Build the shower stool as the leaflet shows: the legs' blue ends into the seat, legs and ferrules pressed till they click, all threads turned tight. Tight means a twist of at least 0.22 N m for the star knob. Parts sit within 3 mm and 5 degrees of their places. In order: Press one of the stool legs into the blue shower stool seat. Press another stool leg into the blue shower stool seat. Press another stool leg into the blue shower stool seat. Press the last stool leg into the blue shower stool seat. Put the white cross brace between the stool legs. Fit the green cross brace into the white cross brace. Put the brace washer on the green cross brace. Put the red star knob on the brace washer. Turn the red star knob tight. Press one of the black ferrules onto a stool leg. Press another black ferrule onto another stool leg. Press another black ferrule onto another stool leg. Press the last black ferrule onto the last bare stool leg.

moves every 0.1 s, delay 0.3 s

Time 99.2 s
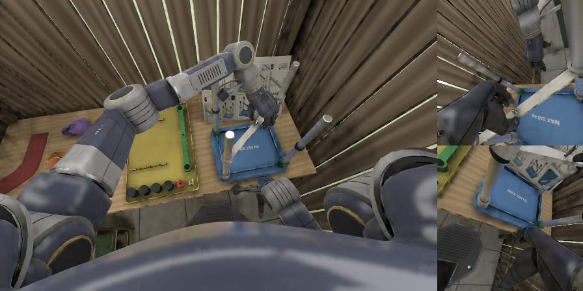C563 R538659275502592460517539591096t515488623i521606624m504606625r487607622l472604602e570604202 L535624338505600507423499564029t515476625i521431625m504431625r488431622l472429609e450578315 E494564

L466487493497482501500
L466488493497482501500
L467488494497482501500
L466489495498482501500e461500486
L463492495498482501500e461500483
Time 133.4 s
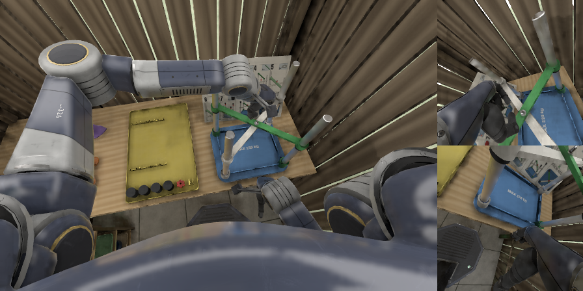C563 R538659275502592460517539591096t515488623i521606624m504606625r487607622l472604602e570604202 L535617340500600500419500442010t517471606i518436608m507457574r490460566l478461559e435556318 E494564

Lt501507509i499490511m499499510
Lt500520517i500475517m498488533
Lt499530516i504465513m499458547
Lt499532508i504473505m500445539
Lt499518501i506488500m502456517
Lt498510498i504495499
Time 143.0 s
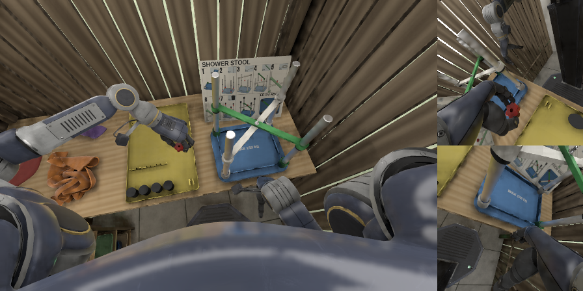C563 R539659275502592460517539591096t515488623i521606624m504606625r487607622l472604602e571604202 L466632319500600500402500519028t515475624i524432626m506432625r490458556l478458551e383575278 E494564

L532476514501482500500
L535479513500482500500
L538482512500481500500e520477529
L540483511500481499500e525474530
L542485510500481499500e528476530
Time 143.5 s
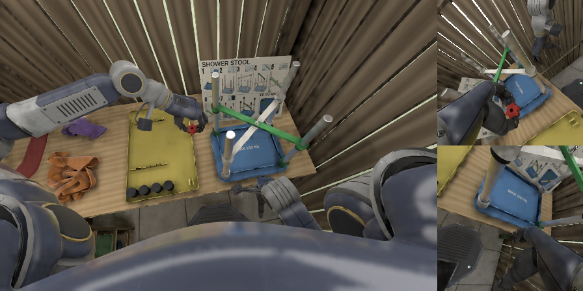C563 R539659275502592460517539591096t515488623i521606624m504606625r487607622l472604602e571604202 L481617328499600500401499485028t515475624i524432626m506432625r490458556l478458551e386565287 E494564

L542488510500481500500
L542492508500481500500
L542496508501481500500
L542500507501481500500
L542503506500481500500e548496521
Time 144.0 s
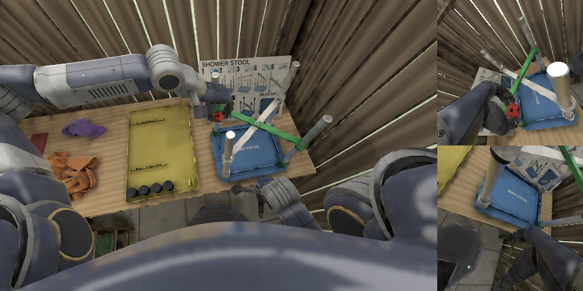C563 R539659275502592460517539591096t515488623i521606624m504606625r487607622l472604602e571604202 L503609334500600499413499452028t515475624i524432626m506432625r490458556l478458551e401552304 E494564

Re499500500 L542504506500481499500
L541505505501481499500
L535509504501484500500
L528513503500488500500
L516516502500492500500
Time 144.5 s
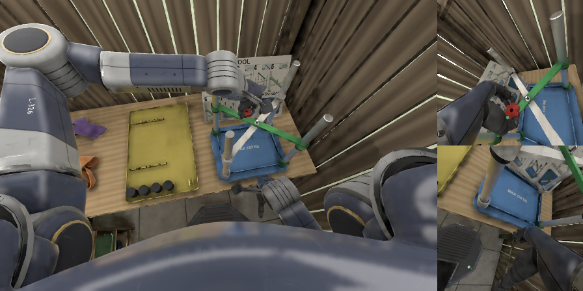C563 R538658275502592460517539591096t515488623i521606624m504606625r487607622l472604602e570605202 L526610338500600499435500424028t515475624i524432626m506432625r490458556l478458551e427549316 E494564

L505517500
L500510499
Lt502486497r500499500
hold
hold
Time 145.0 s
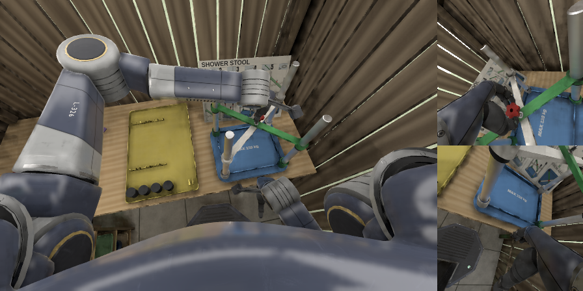C563 R538659275502592460517539591096t515488623i521606624m504606625r487607622l472604602e570604202 L536618339499600499448499415028t515475624i524432626m506432625r490458556l478458551e444554319 E494564

hold
hold
hold
L498499498
hold
hold
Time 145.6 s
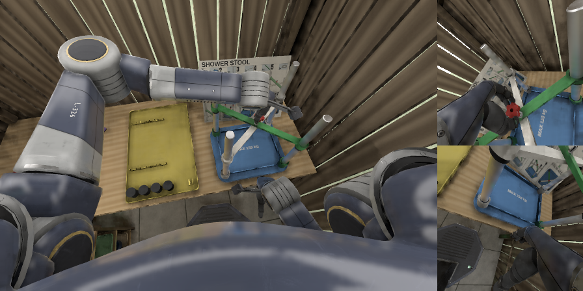C563 R538659275502592460517539591096t515488623i521606624m504606625r487607622l472604602e570604202 L536618339500600500448499415028t515475624i524432626m506432625r490457556l478458551e444555319 E494564

hold
L498504499
L498507498
L498507498
L499505498e500501500
L499504499e501500500
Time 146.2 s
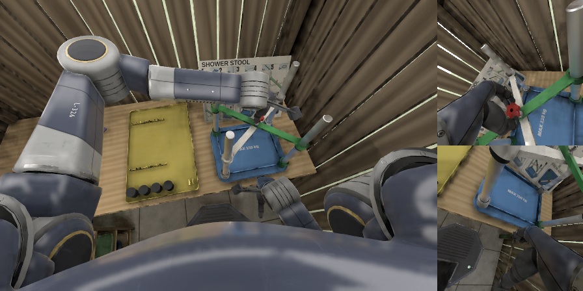C563 R538659275502592460517539591096t515488623i521606624m504606625r487607622l472604602e570604202 L536619339500600500448499415028t515475624i524432626m506432625r490457556l478458551e444555319 E494564

L499504499e501501500
L499503499e500501500
hold
hold
hold
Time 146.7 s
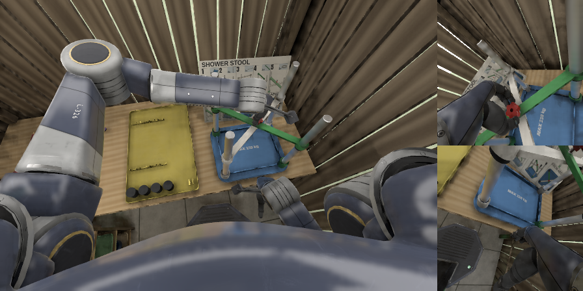C563 R538659275502592460517539591096t515488623i521606624m504606625r487607622l472604602e570604202 L536622339500600500448499415028t515475624i524432626m506432625r490457556l478458551e444556319 E494564

L499500498
L499501499
L499501499
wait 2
L500500498501505500500
L500500498501513500500
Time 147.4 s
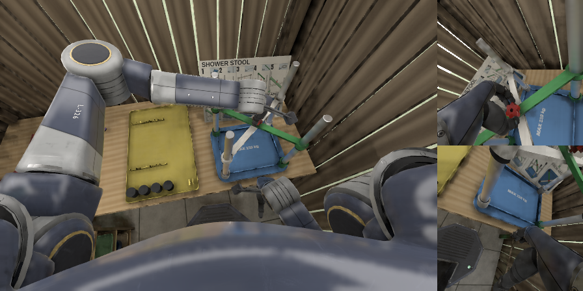C563 R538659275502592460517539591096t515488623i521606624m504606625r487607622l472604602e570604202 L536623339500600500448500415028t515475624i524432626m506432625r490457556l478458551e444556319 E494564

L499500498500524500500t500487496i498507498e485498499
L499500498499533500500e483492499
L499500499500536500500
L499500499500534499500
L499500499500533499500
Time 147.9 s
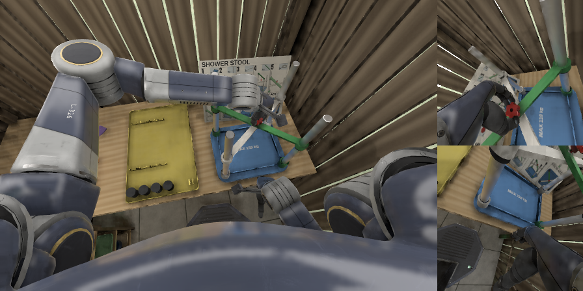C563 R538659275502592460517539591096t515488623i521606624m504606625r487607622l472604602e570604202 L536623339500600500427500431028t516475624i524432626m506432625r490457556l478458551e440556318 E494564

L499500499500534500500
L499500499500535500500
L500500498500537500500
L500500499500541500500t499487497i500508498m501505498
L499500499500542500500t499490498i500506499m501504499
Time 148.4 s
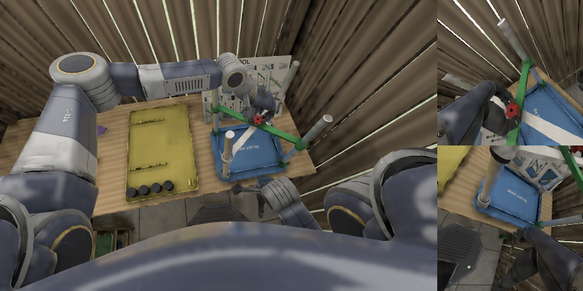C563 R538658275502592460517539591096t515488623i521606624m504606625r487607622l472604602e570604202 L536622339500600500401500489028t516475624i523432625m506432625r490457556l478458551e435561318 E494564

L499500498500527500500t500497500i500502500m500501500
Lt500501500i499499500m499499500
Lt500502500i499497500m499498500
L499500499501496500500t500503500i500496500m500496500
L500500499501483500500t500504500i500495500m500496500e484497500
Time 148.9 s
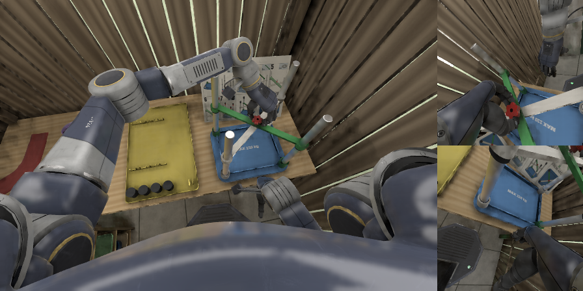C563 R538658275502592460517539591096t515488623i521606624m504606625r487607622l472604602e570604202 L536622338500600499412500547029t515476624i524432626m506432625r490457556l478458551e447570317 E494564

L499499499500471500500t500505500i500494500m500494500r500502503l501502503
L499498499500465500500r500503504l501503504e473488500
L499499499500463499500i501497500r500502506l500501504
L499499499500464499500m501498500l500501502
L500499499500465500500l500500502
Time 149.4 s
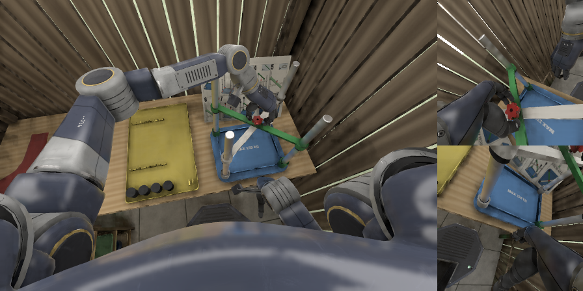C563 R538659275502592460517539591096t515488623i521606624m504606625r487607622l472604602e570604202 L536623339499600500402499519041t515481624i523425626m506426625r490458558l478459552e441569317 E494564

L500500498500466500500r500500502e500488501
L500500498500466500500r500500502l500500502e502511499
L500499499500461500500r500500502e509532497
L500499500500455500500t500499500i500502500m500501500r500500502l501501503e521534497
L499499500500450500500t500495500i500505500m500505500r500500502
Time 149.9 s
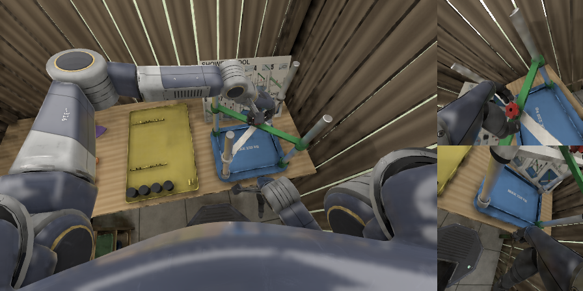C563 R538659275502592460517539591096t515488623i521606624m504606625r487607622l472604602e570604202 L536623338500600500411500455045t515483624i524423626m507423625r490460563l478460556e435560318 E494564

L500499500501448500500i500506500
L500500500501451501500i500506500m500504500e546503498
L499500499500456501500t500497500i500506500m500504500
L498500499500468501500t500497500i500506500m500504500
L498500498500483501500t500497500i500506500m500504500
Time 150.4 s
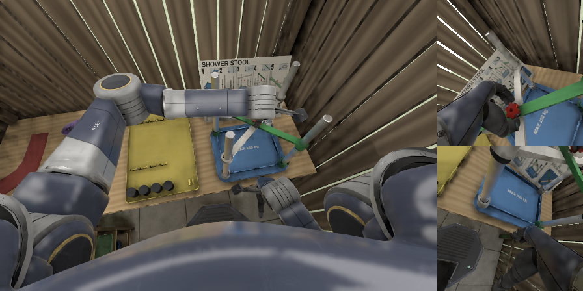C563 R538659275502592460517539591096t515488623i521606624m504606625r487607622l472604602e570604202 L536623339501600500477500403036t515479624i524428626m507427625r490460566l479461559e448572317 E494564

L498500498500492501500t500501500i499502499m499500500
Lt501495499i499503499m500502499r500500499l500500499
L498500498500514501500t502489498i499506498m500504498r500500497l500500498e486495504
L499500498499535500500t502485497i499508498m500506498l501500497
L499500499499547500500t501487497r500500497e455498505
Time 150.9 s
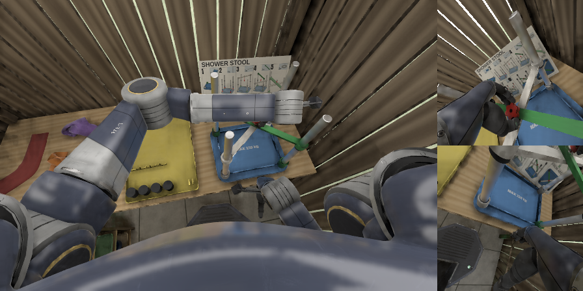C563 R538659275502592460517539591096t515488623i521606624m504606625r487607622l472604602e570604202 L536623339500600501518501402032t515478624i524433626m506430625r490460566l479461560e461573315 E494564

L499500499500550500500t500487497i499509498m500505499r500500497l501499497e454497502
L499500498500549499500
L499500498500548499500r500500497l500500498e466494499
L499500499500545499500r500500497l500500498e476489500
L499499499500541499500
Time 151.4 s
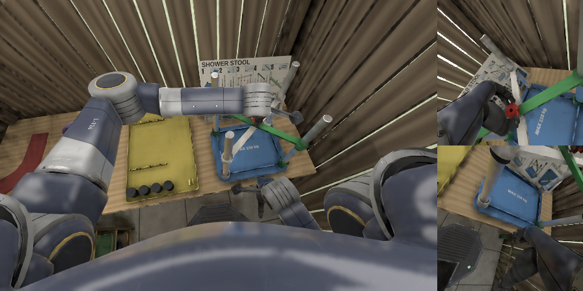C563 R538659275502592460517539591096t515488623i521606624m504606625r487607622l472604602e570604202 L536623339499600500449500414028t516475624i524433625m507432624r490460562l479461555e446571317 E494564

L499499499500538499500t499488497r500499497l500499498
L499500499500538500500
L499500499500538500500
L499500499499540500500r500499499l500499499
L499500499499543500500
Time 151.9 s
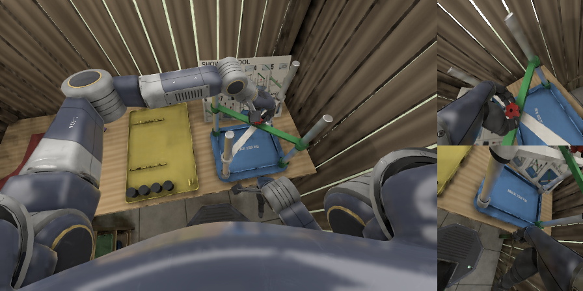C563 R538659275502592460517539591096t515488623i521606624m504606625r487607622l472604602e570604202 L536623338500600500403500475028t516475624i524433626m507432625r490459558l479460552e434569316 E494564

L500500499500540499500t500492498i499506498m500503499e533498502
L500499499500524499500t500498500i500501500m500501500l500501500
Lt500501500i500499500m500499500r500501500l500501501
Lt500502500i500497500m500497500
hold
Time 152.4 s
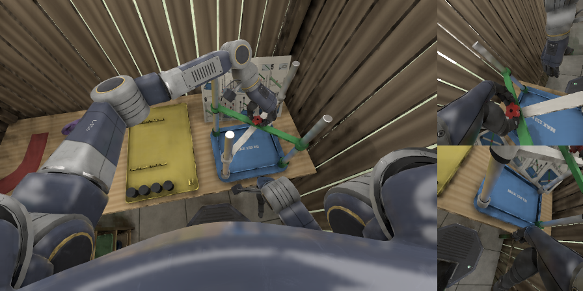C563 R538659275502592460517539591096t515488623i521606624m504606625r487607622l472604602e570604202 L536623338501600500411501545028t515476624i524433625m507432625r490458557l478459551e446574316 E494564

hold
hold
Li500498500r500501502l500500503
Lm500499500r500499505l501500503
Lr500500505
Lt499500500r500500504l501500502
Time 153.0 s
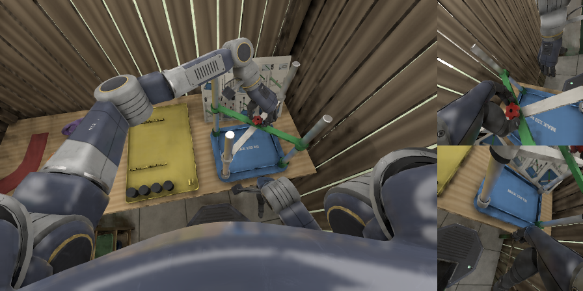C563 R538659275502592460517539591096t515488623i521606624m504606625r487607622l472604602e570604202 L536623338500600500412501548034t516478624i524430625m507429625r490459557l478460552e448573316 E494564

L499500498500496500500t499505500i499495500m500495500r500501503
L499500499501483501500l500500502
L498500499501470501500r500500502
L498499499500464500500r500500502l500500502e472496499
L499499498500462499500
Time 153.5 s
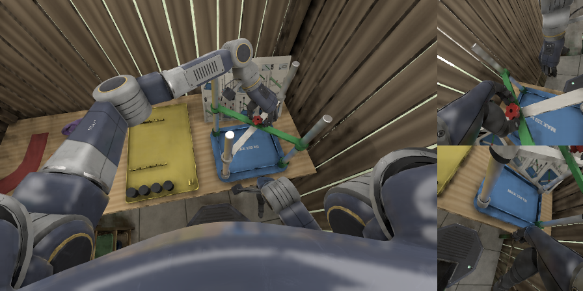C563 R538659275502592460517539591096t515488623i521606624m504606625r487607622l472604602e570604202 L536623338500600500409500542040t515480624i524426625m507426625r491460563l479460556e447573316 E494564

L500499498500461499500
L500499498500462500500l500501501e492500499
L500499499500462500500e500520495
L500500499500457500500e513537491
L500499500500451500500t500499501i500502500m500501501e524533492
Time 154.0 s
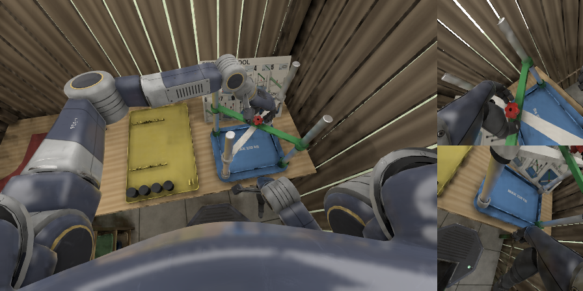C563 R539659275502592460517539591096t515488623i521606624m504606625r487607622l472604602e571604202 L536623339500600500403500475045t515483624i523423625m507424625r491460566l479460558e435570316 E494564

L499499500500447500500t500495501i500505500m500504501
L499499500500447501500t500495500m500505500
L500500499500451501500t500494500i500505500m500506500e544499499
L500501499500456501500t500495500i500505500m500506500
L498500499501468501500t500495500i500505500m500505500
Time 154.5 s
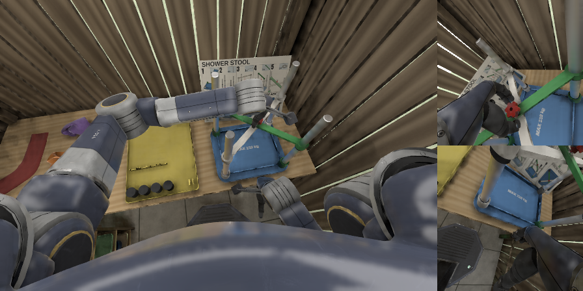C563 R539659275502592460517539591096t515488623i521606624m504606625r487607622l472604602e570604202 L536623339501600499456500410039t515480625i523426625m507426626r491460566l478461559e443583313 E494564

L498500498500483501500t500498500i500506500
L498500498500493501500t501497499i500501499
Lt501491498i499503499m499505498r500500499l501500499
L498500498500513501500t502486496i499505498m499507497r500500497l501500497
L499500499500534500500t501485496i499507498m499508497e467500505
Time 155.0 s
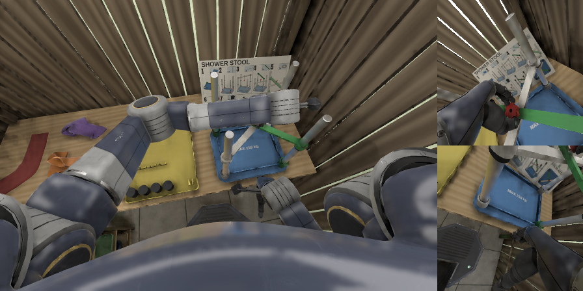C563 R538659275502592460517539591096t515488623i521606624m504606625r487607622l472604602e570604202 L536623339501600500513500401030t514476625i524432626m507431626r491460566l478461559e460583312 E494564

L498500499499546500500i499508498r500500497l501500497
L498499498499549500500r500500497l501499498e456498503
L499500498500550500500l500499498
L499500498500550499500t498487497r499500497l500500498
L499499498500548499500l500500498e476490501
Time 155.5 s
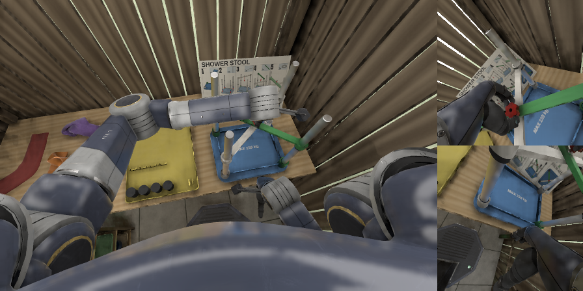C563 R538659275502592460517539591096t515488623i521606624m504606625r487607622l472604602e570604202 L536623339499600499464499407027t517474624i523432625m506432625r491460562l479461556e450583313 E494564

L499499499500545499500r500499497l500499498
L499499500500543499500
L499499500500543499500
L499500499500543499500r499499499l500499499
L499500499499546499500
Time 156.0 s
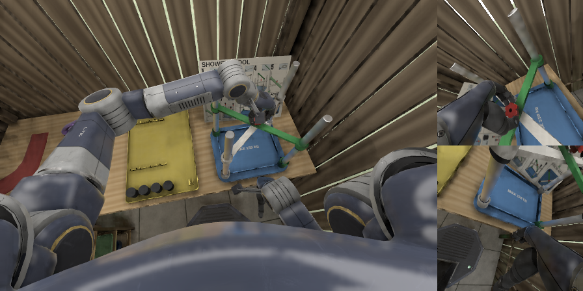C563 R538659275502592460517539591096t515488623i521606624m504606625r487607622l472604602e570604202 L536623338499600500405499468027t516474624i523432625m506432625r490460558l479460552e436580314 E494564

L500499499499544499500t499490498i500505499m500505499r500499499e534490505
L500499499500527499500t500497500i500501500m500501500r501500500
Lt500501500i500499500m500499500l500501501
L499499499500500500500t500502500i500497500m500498500r500501501
L499499499500494500500t500503500i500496500m500496500
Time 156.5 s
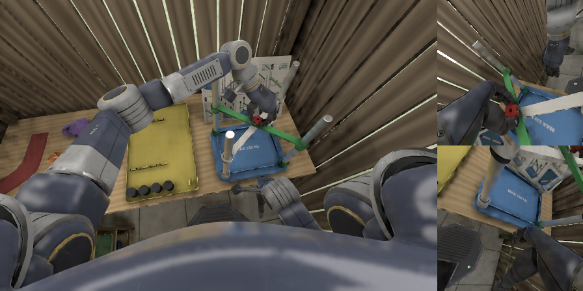C563 R538659275502592460517539591096t515488623i521606624m504606625r487607622l472604602e570604202 L536623338500600500410500545028t515475624i524432625m506432625r490459557l478458551e447578315 E494564

L499500499500482500500t500504500i500495500m500495500
L499500499500469500500t499507500i500495500m500493500r500500503l500500502
L499499499500461500500t499505500i500496500m500495500r500500504l500500503e472502497
L499499498500458500500l500501503e478505496
L500499498500456500500r499499504l500500502e491522490
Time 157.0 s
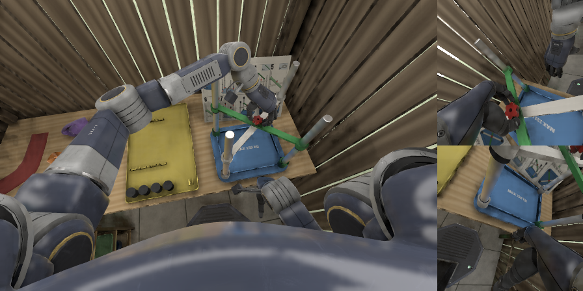C563 R538659275502592460517539591096t515488623i521606624m504606625r487607622l472604602e570604202 L536623338500600500405500530037t516479625i524427625m506427625r490460558l478459552e445578315 E494564

L501500498500455500500r499499504l501502503e505537484
L501499500500453500500l501501503e516535484
L500500500500451500500r500500502l501501503
L499499500501449501500t500494500i500505500m500505500r500501501
L499499499501448501500
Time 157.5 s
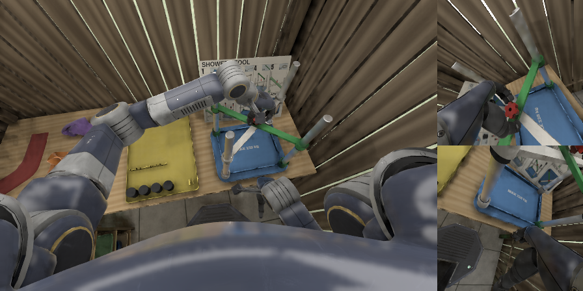C563 R539659275502592460517539591096t515488623i521606624m504606625r487607622l472604602e571604202 L536623338500600500413500451045t515483625i524424625m506423625r490459564l478461557e438588310 E494564

L499500499500449501500m500505500
L499501499500454501500t500495500i500504500m500505500e540495498
L499500498500464501500t500499500i500504500m500505500
L499499498500478501500t500501500i500499500m500505500
L498499498500489501500t500497499i499500500m500501499
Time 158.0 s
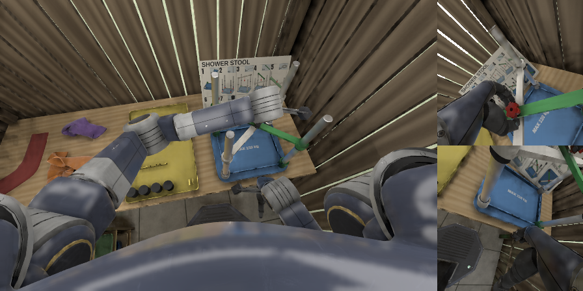C563 R538659275502592460517539591096t515488623i521606624m504606625r487607622l472604602e570604202 L536623339501600500487500401035t515478625i524428625m506429625r490460566l479461559e454594307 E494564

L498500498t501492498i500502499m500503498r500500499l500499499
L498500499500506500500r500500497l501500497
L499500499500526500500t500494499
L499500499500543500500t500493499i500503500m500504499r500500497l501500497e461504505
L499499499500549500500t499492499i499504500m500505499r500500497
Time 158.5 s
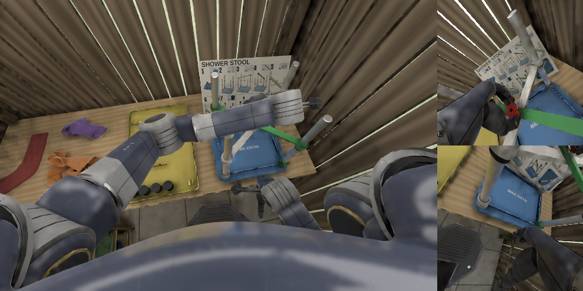C563 R538659275502592460517539591096t515488623i521606624m504606625r487607622l472604602e570604202 L536623339500600500515500401030t515475624i523430625m506431625r490460565l479461559e464592306 E494564

L499500498500550500500t499490498l500500498
L499500498500550500500t499489498i499505499m500506499r500500497l500500498e466498501
L499500498499549499500t499488497i499506499m500506498l500500498
L500500498499548499500t499488497m500507497r500499497l500499498
L499500499500548499500
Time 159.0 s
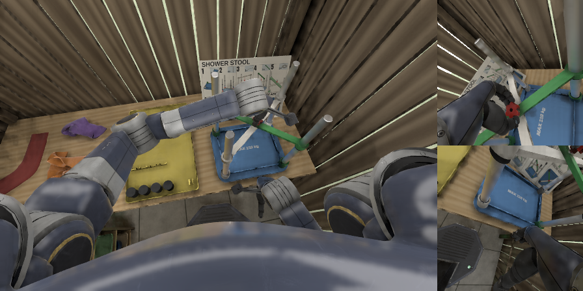C563 R539659275502592460517539591096t515488623i521606624m504606625r487607622l472604602e570604202 L536623339499600500439500420029t516474624i523431625m506431625r490460561l479461555e447594307 E494564

L499500499500548499500i500506498m500507498r500499498l500499499
L499500499500548500500r500499498l500499499
L500500498500549500500
L500499498499544499500t499492498i499504499m500505498
L500499498499527499500t500497499i500501500m500501499r500500501
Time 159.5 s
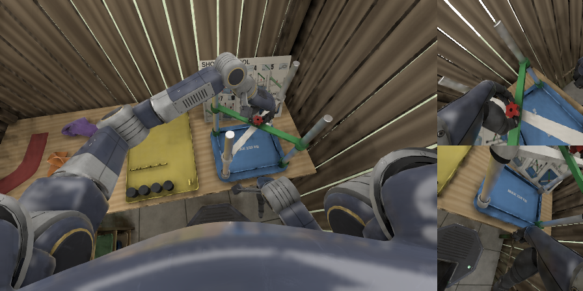C563 R538659275502592460517539591096t515488623i521606624m504606625r487607622l472604602e570604202 L536623339499600501400499498028t516474624i524431625m506431625r490459557l478460552e441590310 E494564

Lt500501500i500499500m500499500l500501501
Lt500502500i500497500m500497500
hold
hold
Li500501500
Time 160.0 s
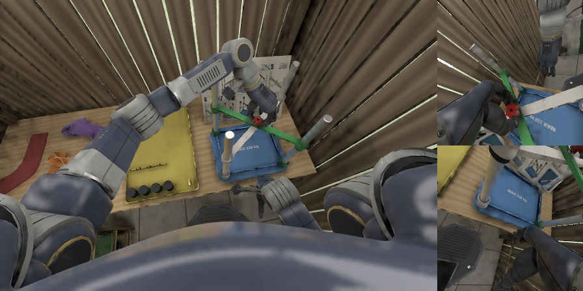C563 R538659275502592460517539591096t515488623i521606624m504606625r487607622l472604602e570604202 L536623338500600500412500547031t516476624i524430625m506430625r490459557l478460552e451584312 E494564

Lt500501500i500501500r500500502l501500502
Lr500500504
Li500499500r500501503l501501505e498495502
Lr500500502e495488505
Lr500500502l500501504e493483507
Lr500500502l500500502e493479508
Lr500500502l500500502e493478507
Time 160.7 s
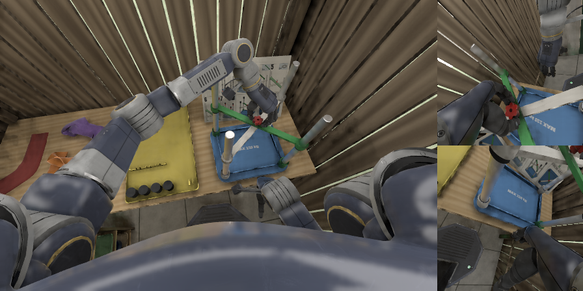C563 R538659275502592460517539591096t515488623i521606624m504606625r487607622l472604602e570604202 L536623338500600500412500547034t516478624i524429625m506429625r490459561l479460555e451583313 E494564

Lr500500502e496477507
Lr500500502e496479505
Le499479505
Lr500501501
Lr500501501
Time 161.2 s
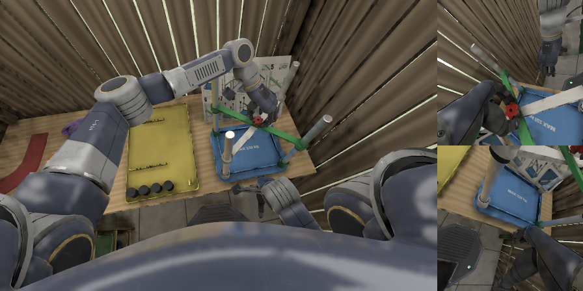C563 R538659275502592460517539591096t515488623i521606624m504606625r487607622l472604602e570604202 L536623338500600500412500547034t516478624i524428625m506428625r490459564l478461559e448572317 E494564

hold
hold
L499500499500485500500t499506500i500495500m500495500e485496500
L499499499500470500500
L499499499501465500500e476481501
